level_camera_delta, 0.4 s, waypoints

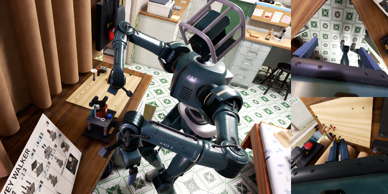R -67 691 937, -10 69 71, -34 65 -68, 6. L 25 639 414, 0 100 0, -37 0 93, 110. Base. Camera 930, 9 62 78, 99 -15 0

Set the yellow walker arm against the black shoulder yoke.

R490535455517464514494 L500499500500500500500 B500500500
